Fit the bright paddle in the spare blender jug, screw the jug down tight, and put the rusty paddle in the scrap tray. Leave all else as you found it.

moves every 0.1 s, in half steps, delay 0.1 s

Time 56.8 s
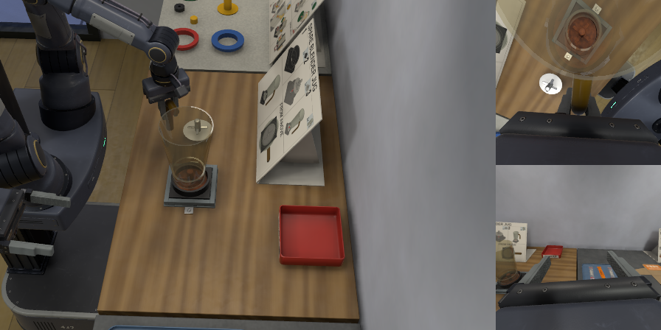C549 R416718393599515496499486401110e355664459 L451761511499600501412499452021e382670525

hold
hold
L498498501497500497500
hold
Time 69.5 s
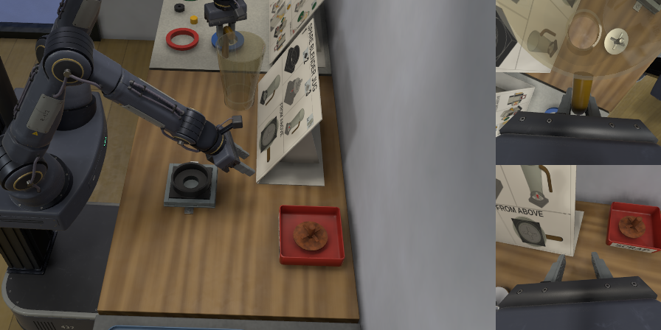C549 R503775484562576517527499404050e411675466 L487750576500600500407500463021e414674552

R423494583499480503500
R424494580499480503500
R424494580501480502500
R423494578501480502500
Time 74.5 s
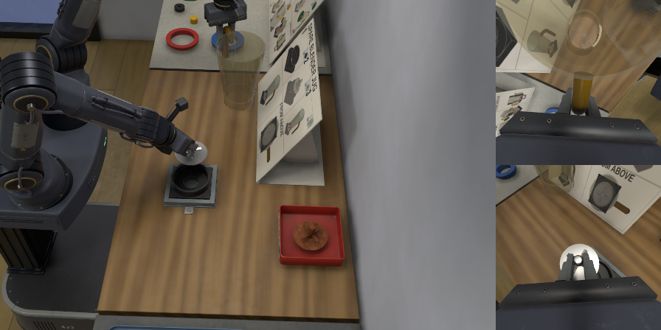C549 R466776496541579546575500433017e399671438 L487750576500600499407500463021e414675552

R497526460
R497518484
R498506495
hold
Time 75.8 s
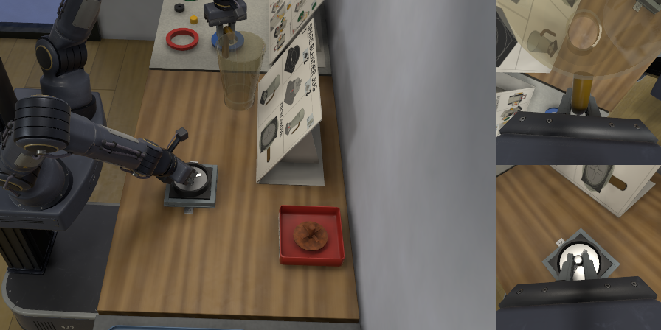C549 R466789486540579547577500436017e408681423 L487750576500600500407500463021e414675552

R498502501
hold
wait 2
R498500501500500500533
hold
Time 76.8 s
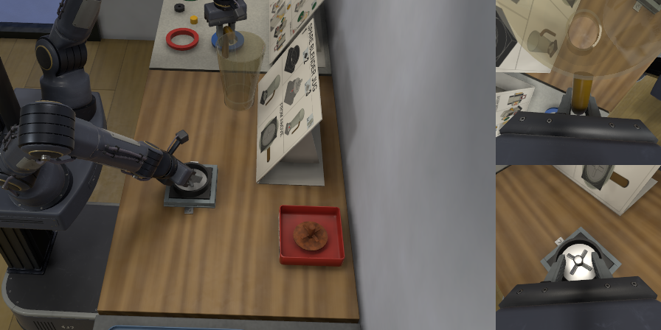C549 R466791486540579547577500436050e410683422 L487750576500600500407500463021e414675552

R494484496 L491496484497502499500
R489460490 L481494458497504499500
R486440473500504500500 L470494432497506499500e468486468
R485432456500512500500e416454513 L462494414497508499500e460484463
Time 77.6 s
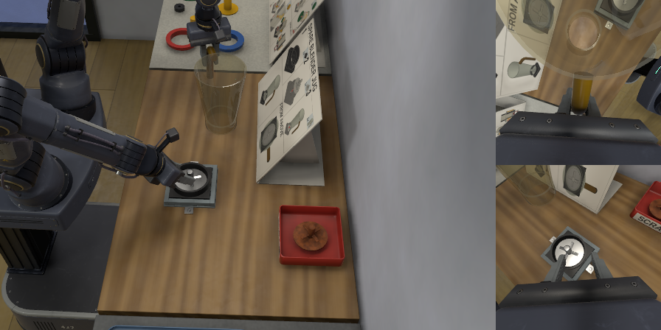C549 R464776469549579538562500421050e388671426 L474750547500600500404500472021e399669541

R508498435500534500500 L457494403497508499500e462492480
R506498436498534501500 L457494403497510499500e464494479
R506498434498536501500 L458494407496510500500e471498478
R505498432500536500500 L461496412496508500500e474500476
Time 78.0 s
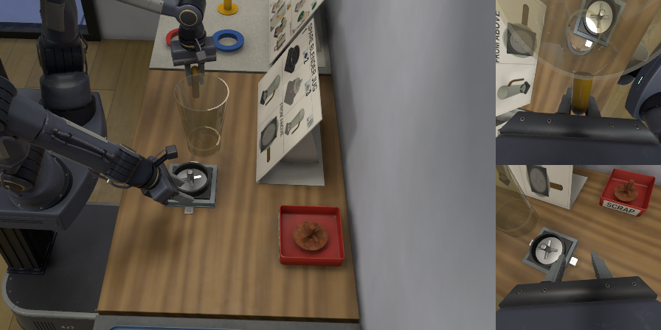C549 R466776457556579526542500409050e385670426 L466750529500600500402500478021e392668537

R505498432500534500500 L468502429496506500500e481502482
R505498432498536501500 L476510451496504500500e492502486
R506498436498536501500 L487510475497502499500e499502492
R505498437500534500500 Le502500499
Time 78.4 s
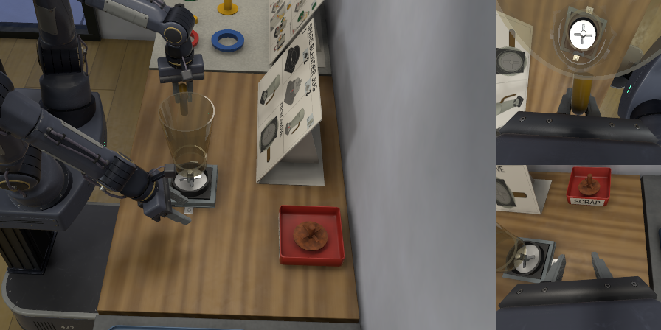C549 R467775442560579510516501401050e382669430 L460752515500600500402500482021e388669531

R503498433500534500500
R504498430498536501500
R504498435498536501500
R502498436498534501500
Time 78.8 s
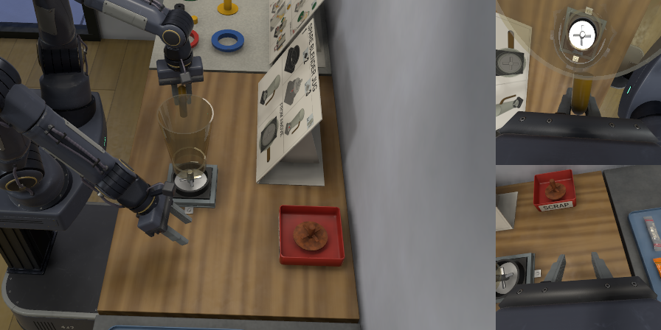C549 R469775427561579495490501401050e384667435 L460752515500600500402500482021e387669531

R501498434498534501500
R502498436500534500500
R502498445500530500500
R500498456498524501500
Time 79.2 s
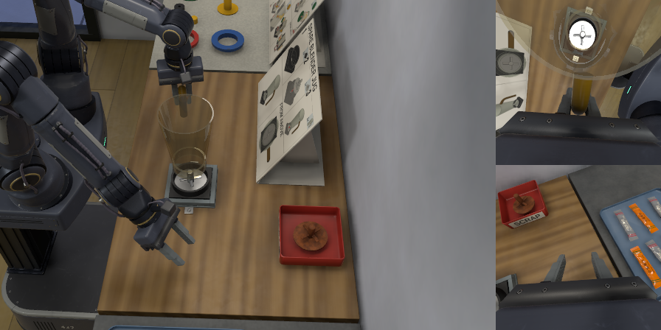C549 R469775413557580480465501406050e390667442 L460752515500600500402500482021e387669531

R498496470498516501500
hold
R497498499
hold
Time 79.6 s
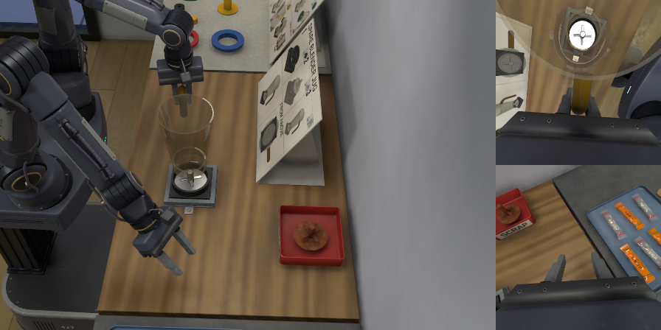C549 R470775407554580474456500410050e394667447 L460752515500600500402500482021e387669531

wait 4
R499498503 L499496503
hold
hold
hold
L497512499
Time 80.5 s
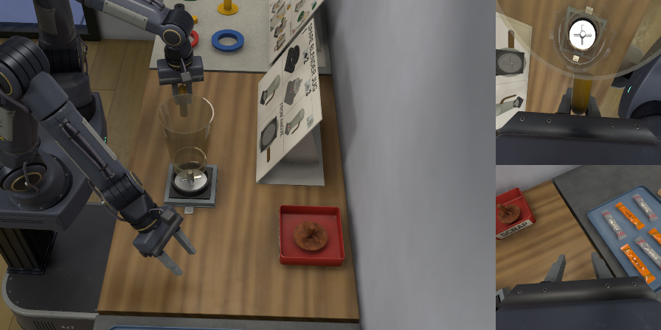C549 R470775407554580474456500410050e394668447 L460752515500600500402500482021e388669531

L497526497
L498534496
L497534499
L498532501
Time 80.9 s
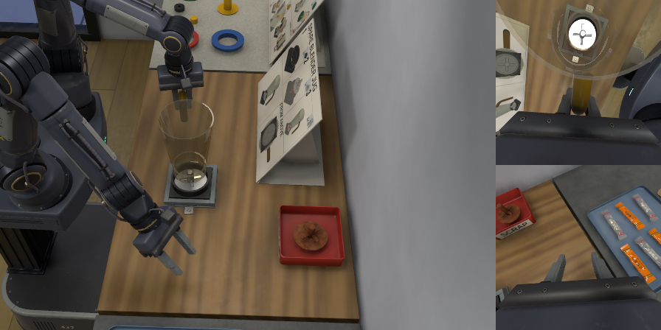C549 R470775407554580474456500410050e394668447 L460757514500600500402500482021e389670529

L498526501
L498518501
L498514501
L498506501
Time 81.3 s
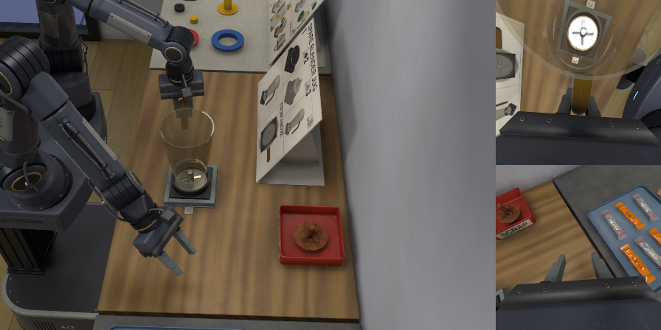C549 R470775407554580474456500410050e394668447 L460764514500600500402500482021e391671527

hold
hold
hold
hold
L505498502498508501500
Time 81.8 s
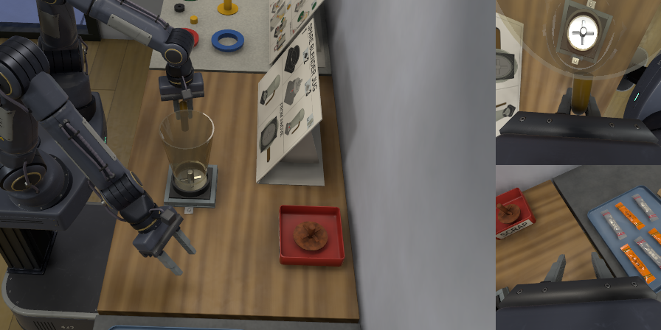C549 R470775407554580474456500410050e394668447 L460765514501600500402500482021e391671527

L515498504498516501500
L523498503498524501500
L532498503498532501500
L546498499498546501500
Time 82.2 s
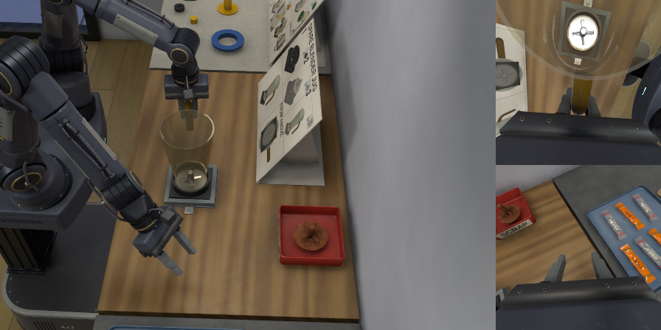C549 R470775407554580474456500410050e394668447 L465765515500600500400500496021e394671528

L560498493497560499500
L569500482497570499500
L575500467497580499500
L574500454497584499500
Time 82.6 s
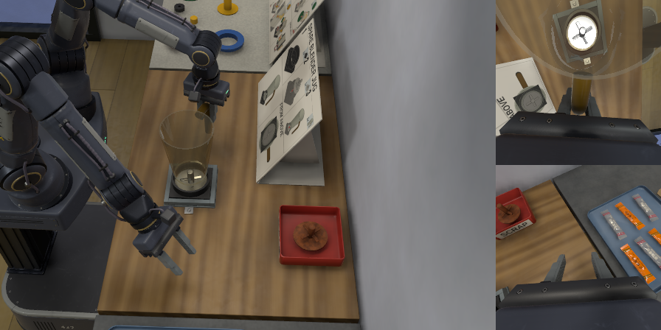C549 R470775407554580474456500410050e394668447 L479765512500600500410500543021e406675530

L564500443497582499500
L555498432498584496500
L545498423498584496500
L532500415497584497500
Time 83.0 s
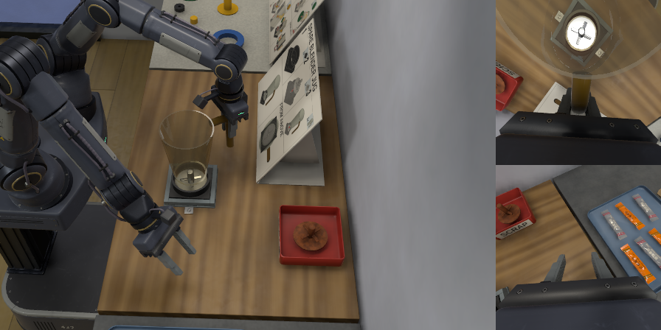C549 R470775407554580474456500410050e394668447 L492765499499600500454500589021e420685528

L517500411497584497500
L503498409497584497500
L487498412497582497500
L472500412497584497500
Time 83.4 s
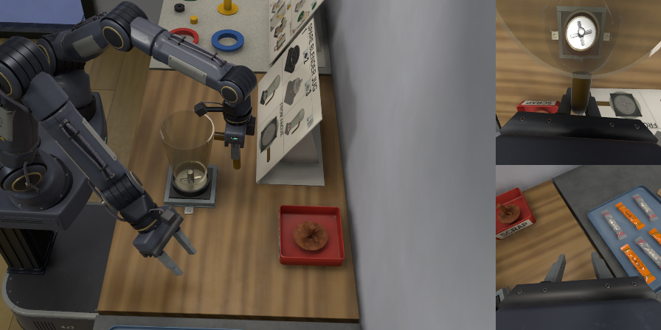C549 R470775407554580474456500410050e394667447 L496765480499600500517500599021e429697521

L459498418495584498500
L444498424495586498500
L433498433495586498500
L425500446496584500500e469480479
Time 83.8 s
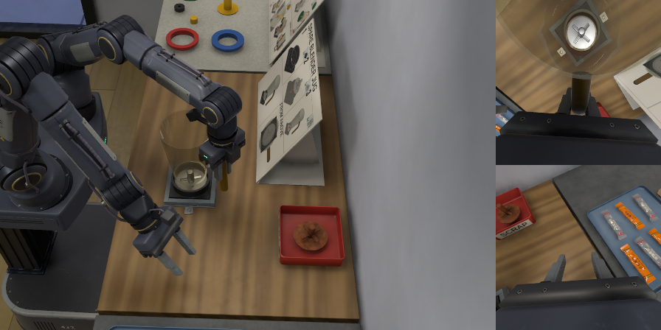C549 R470775407554580474456500410050e394667447 L486765462500600500573500568021e427701514

L420502459498582501500e464472488
L411500472497584499500
L407500487497584499500
L406498505498584501500
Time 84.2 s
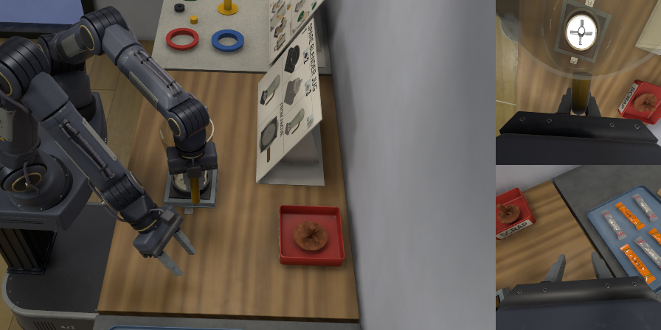C549 R470775407554580474456500410050e394668447 L469765454501600499599499510021e418694512

L410498518499584503500
L414500532501582502500
L417500546500584500500
L426498559500584500500
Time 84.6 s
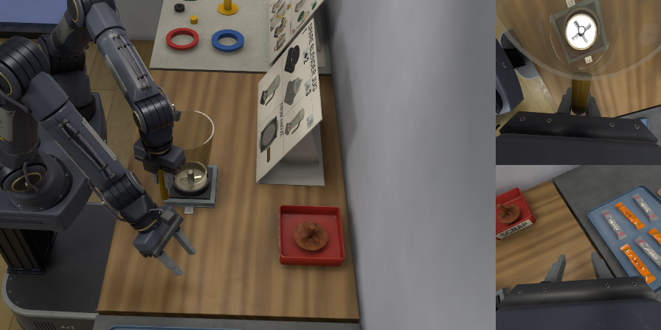C549 R470775407554580474456500410050e394668447 L450766458501600499585499448021e412683521

L439498569500582500500
L449500577502582499500
L461500585501584497500
L475500588501582497500
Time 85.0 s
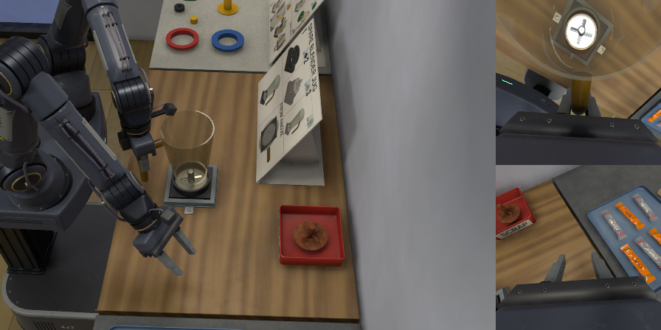C549 R470775407554580474456500410050e394668447 L437766473500600498536498407021e409674537

L492500589501582497500e493486569
L505500590501582497500
L518498584499580498500
L526498574499572498500
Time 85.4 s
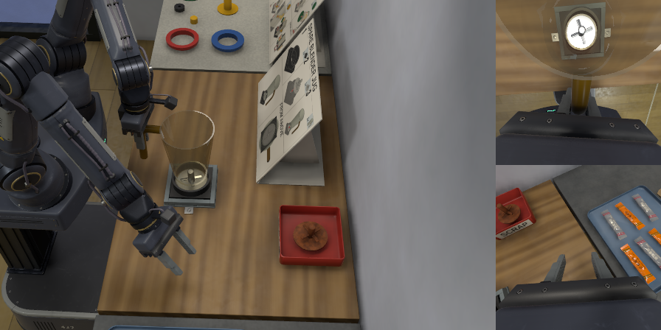C549 R470775407554580474457500410050e394668447 L436766492500600499473499404021e407671554

L530498557499558498500
L526498539499542498500
L519498522499526498500
L509498511499512498500
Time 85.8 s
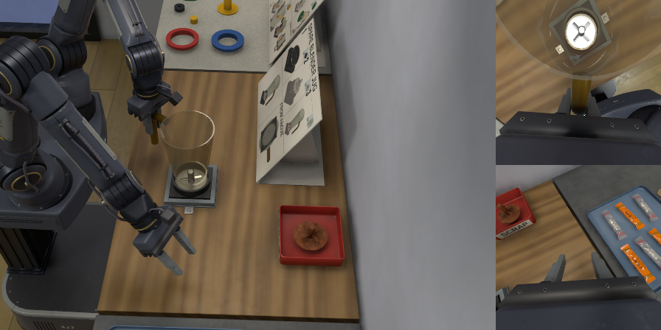C549 R470775407554580474456500410050e394668447 L441766503499600499437499422021e408671565

hold
hold
hold
L500500500502498499529
hold
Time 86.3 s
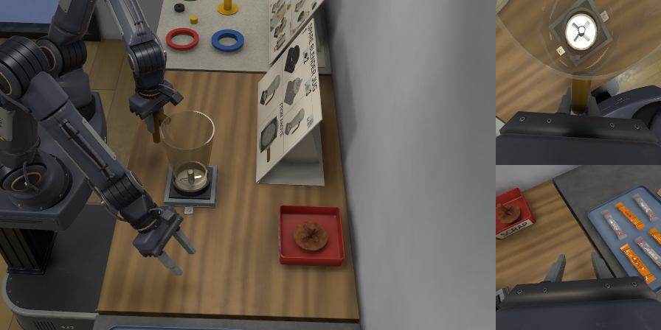C549 R470775407554580474456500410050e394668447 L442766504500600499434499425021e408672566

L500500500
hold
hold
hold
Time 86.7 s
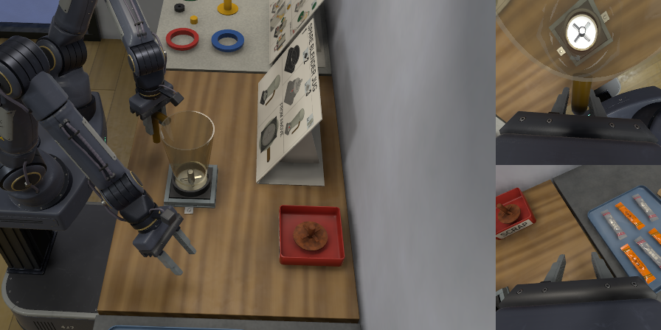C549 R470775407554580474456500410050e394668447 L443766504500600500435500424042e409672565

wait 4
L498498501
hold
L498486501500498500500
L498466501500496500500
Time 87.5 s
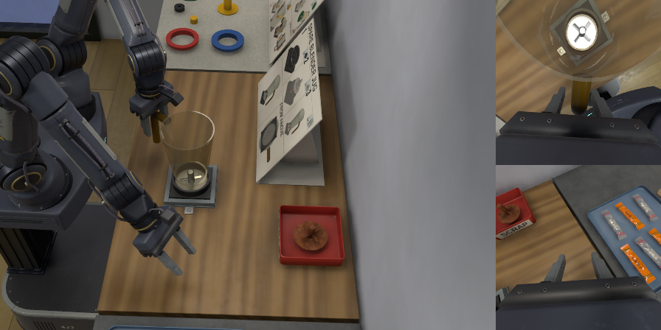C549 R470775407554580474456500410050e394668447 L442766504500600500435500424050e409672565

L498446501499488498500
L499430503499476498500
L498426501500458500500
L498438501501438502500
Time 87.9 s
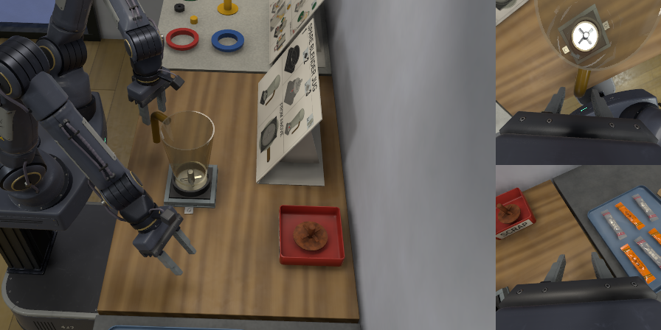C549 R470775407554580474456500410050e394668447 L442753504501600500446500416050e404670567

L498456501500418500500
L498474501500402500500
L498488501500396500500
L498496501500392500500
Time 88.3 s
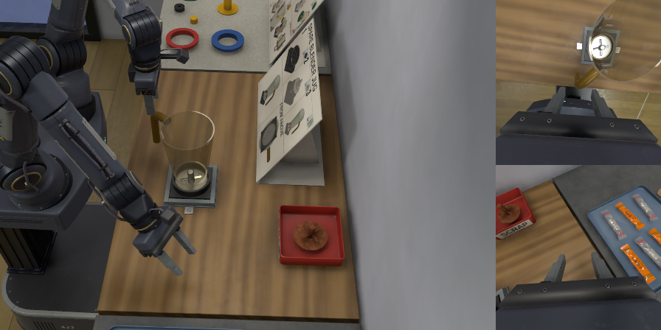C549 R470775407554580474456500410050e394668447 L442745504500600500519500402050e399668567

L498500501500390500500
L498500501500392500500
L498500501500392500500e485494485
L498498501500390500500
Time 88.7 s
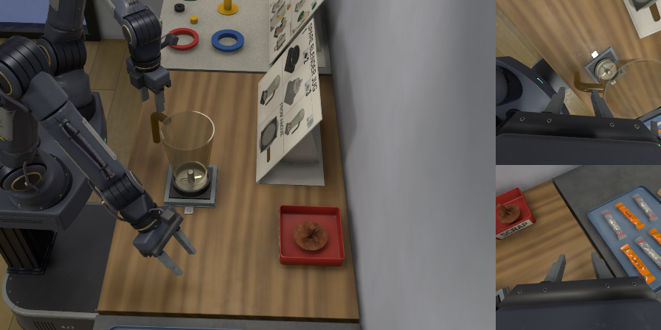C549 R470775407554580474456500410050e394668447 L443745504500600500585500447050e396667564

L496498502500390500500
L499498503500390500500
L499500503500390500500
L498500501500390500500
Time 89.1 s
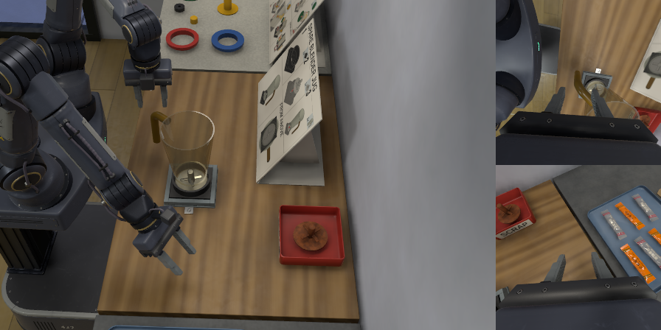C549 R470775407554580474456500410050e394668447 L443745504500600500599500517050e394666562

L498500501500392500500
L498498501500390500500
L498498501500390500500
L498500501500392500500
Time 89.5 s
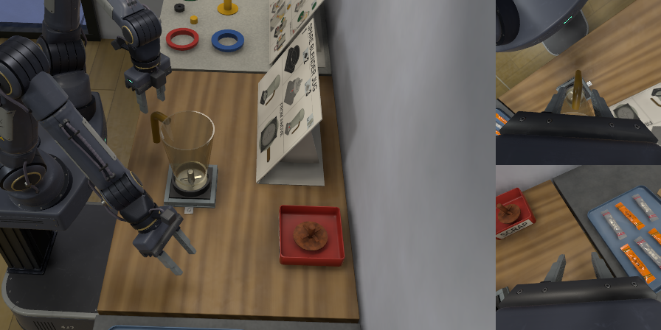C549 R470775407554580474456500410050e394668447 L443745504500600500546500589050e391665560

L498500501500390500500e485496481
L496498502500390500500
L496498502500390500500
L499500503500392500500
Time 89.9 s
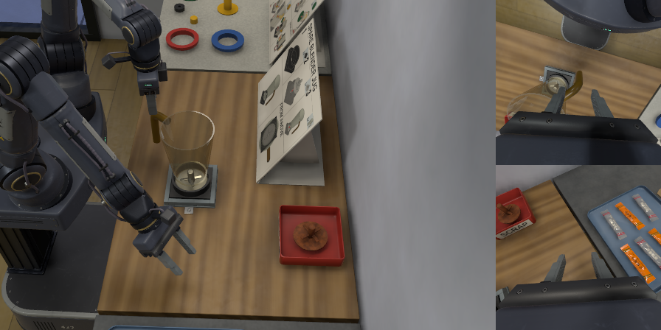C549 R470775407554580474456500410050e394668447 L442745504500600500475500597050e388664557

L498500501500392500500
L498498501500392500500
L498498501500392500500
L498498501500390500500
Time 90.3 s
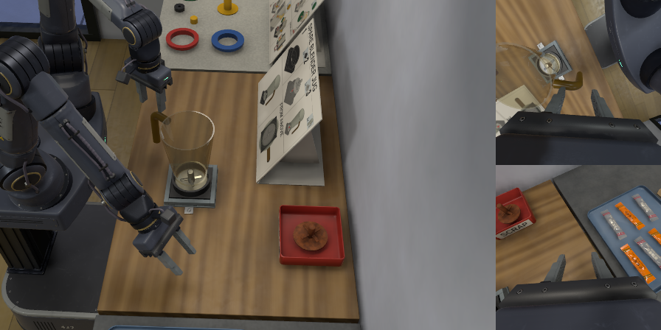C549 R470775407554580474456500410050e394668447 L442745504500600500412500548050e386664553

L498502501500390500500e480500476
L497506503500392500500
L496518502500398500500
L498534501500408500500
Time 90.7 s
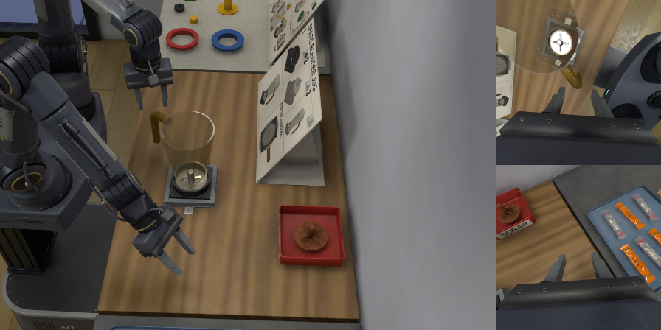C549 R470775407554580474456500410050e394668447 L442746504500600500405500468050e382664549

L498556501500426500500
L498576501500448500500e494512437
L499574503502470499500e489516426
L498558501501486497500e492516438
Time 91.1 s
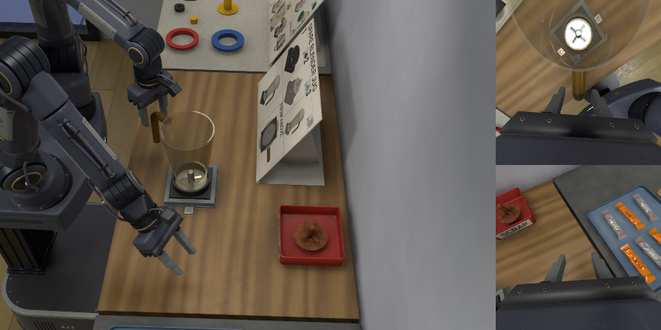C549 R470775407554580474456500410050e394668447 L442760504499600500432499427050e381666539

L498536501499494498500e496510462
Le500504485
L499502503
hold
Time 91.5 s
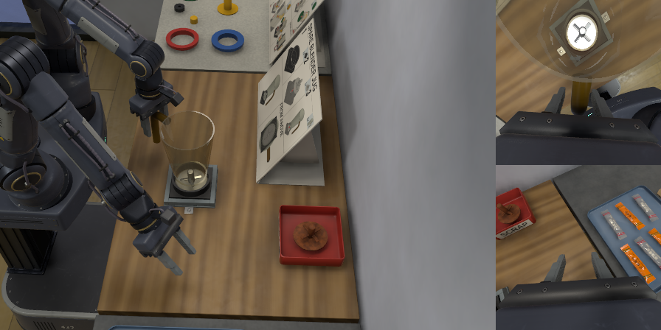C549 R470775407554580474457500410050e394668447 L443766504500600500435500424050e380668529

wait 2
L497498503500500500460
L500498504500502500460e496504491
L500498504500504500460e494506487
L502498504500506500500e497504488
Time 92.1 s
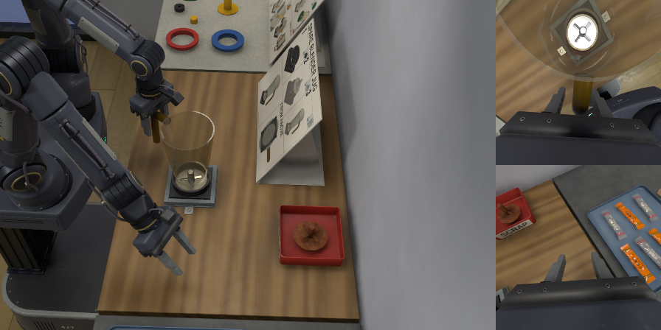C549 R470775407554580474456500410050e394668447 L443766504500600500434500425046e379669528

L506498508500510500460
L511500515500518500468
L522502525499530498500
L533500529500540500500
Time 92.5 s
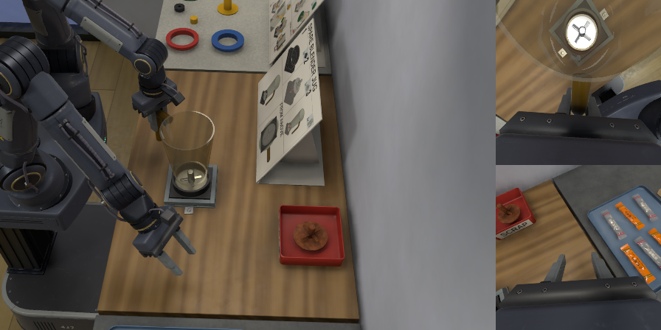C549 R470775407554580474456500410050e394668447 L445766506500600500426500432021e380668528

L545500532500552500500
L558500531499562498500
L571500527499572498500
L581502519497578499500
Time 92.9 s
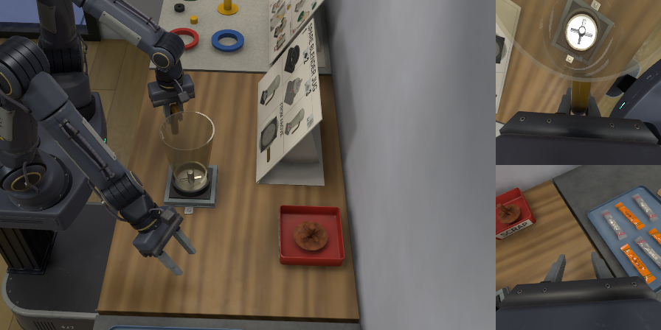C549 R470775407554580474456500410050e394668447 L456766513500600500405500469021e390668533

L584502506497580499500
L583500494500578500500
L581500479500578500500
L577500466499580498500
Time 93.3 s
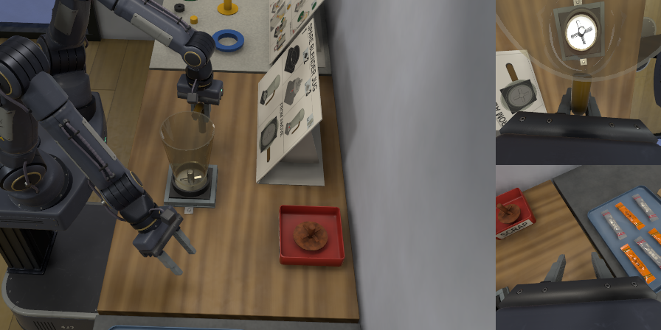C549 R470775407554580474456500410050e394668447 L474766513499600500405499530021e406673536

L569500454499580498500
L562500444499580498500
L554500434499580498500
L543500428499578498500
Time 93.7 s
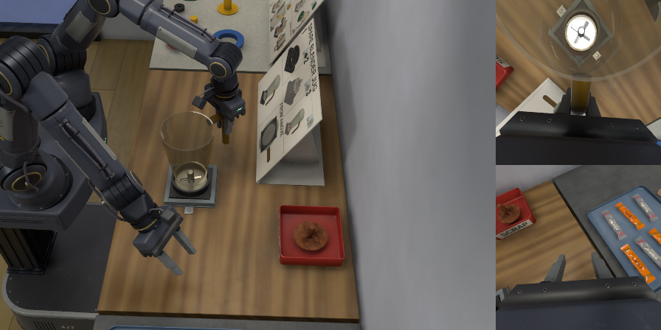C549 R470775407554580474456500410050e394668447 L491767501499600500446499584021e423685532

L530500421499578498500
L519500415497580499500
L506500414497580499500
L491498416499578498500
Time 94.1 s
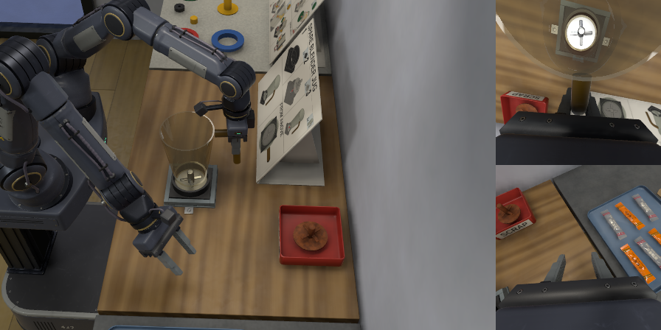C549 R470775407554580474456500410050e394668447 L496767485500600500498500600021e429694527

L479498418497578499500
L466500419498580501500
L453498424497580499500
L443500436498578501500
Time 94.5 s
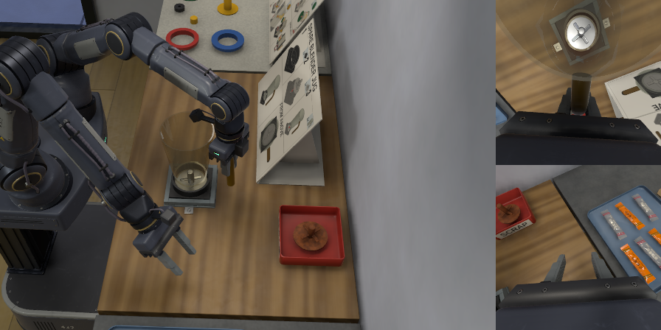C549 R470775407554580474456500410050e394667447 L491767468500600501556499583021e431702518

L434500444498578501500
L428500456498576501500
L432500469498566501500
L440498483498554501500
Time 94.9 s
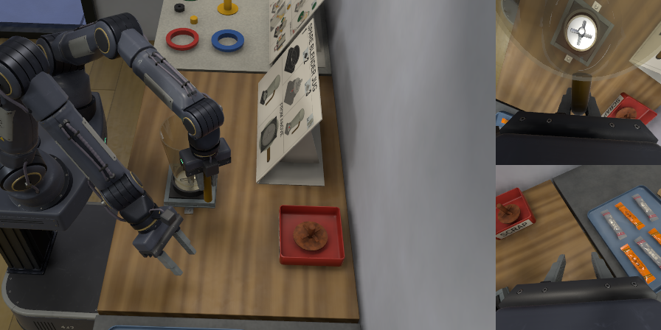C549 R470775407554580474456500410050e394667447 L475767456500600500595499531021e424697515

L449498490498544501500
L461498496498532501500e484482503
L471498500498522501500
L478498501498516501500
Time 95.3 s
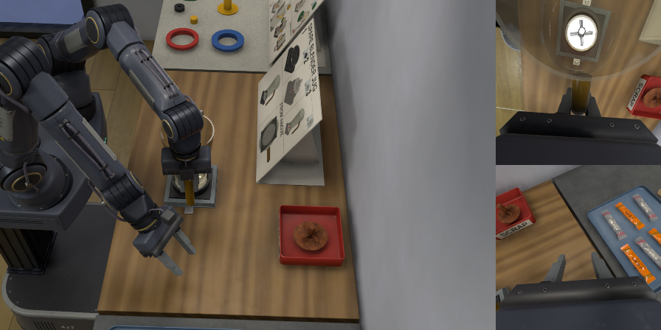C549 R470775407554580474456500410050e394668447 L467767454501600500600499505021e421693516

L483498501498512501500
L483498501498512501500
L483498501499512503500
L484500503499510503500
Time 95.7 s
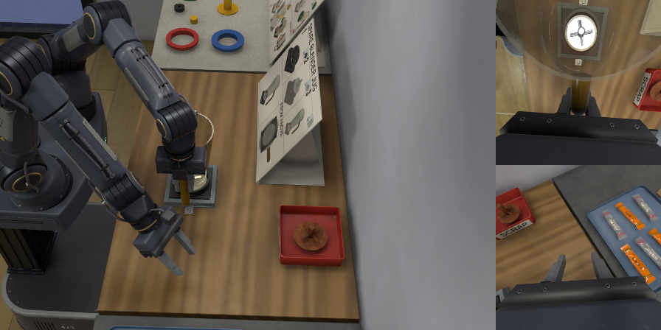C549 R470775407554580474456500410050e394668447 L465767454501600500600499497021e420691517

L486500502
L486500502500506504500
hold
hold
hold
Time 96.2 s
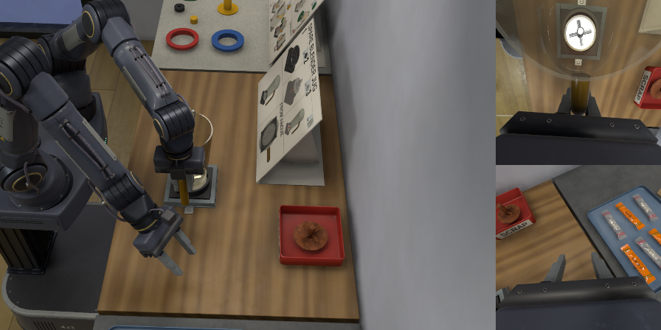C549 R470775407554580474456500410050e394668447 L465767454502600500600498495021e419691517

L490500502500502504535
L492500501500500504500
L496500502499498507500
L500500500500496504500
L506500504501494502500
L505498502500494500500
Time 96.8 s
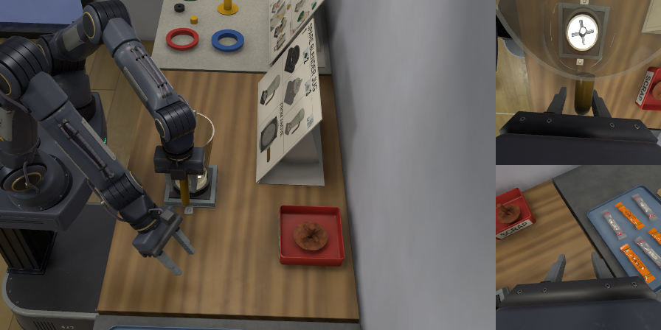C549 R469775407554580474456500410050e394668447 L464767454500600500600500497052e420692517

L503484503498496501500
L501466502
L499444503500498500500
L496430502
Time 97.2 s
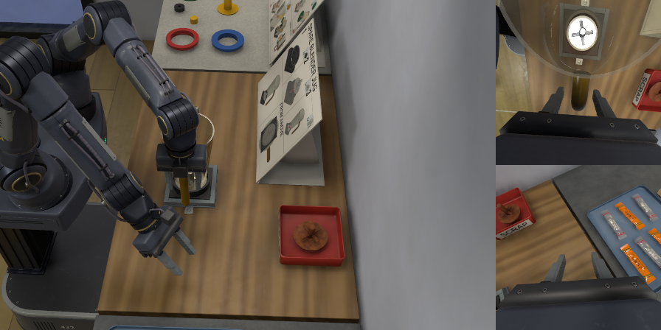C549 R470775407554580474456500410050e394668447 L465764454500600500600500500056e420691517

L498416501
L498406505
L490412513
L481424522
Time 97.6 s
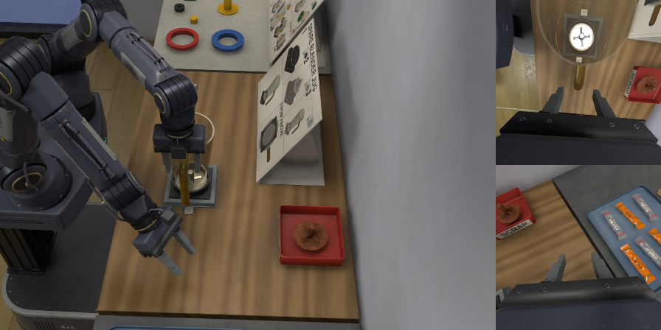C549 R470775407554580474456500410050e394668447 L465746454500600500600500500056e418690517

L475446527
L475468527
L484484518
L492494508
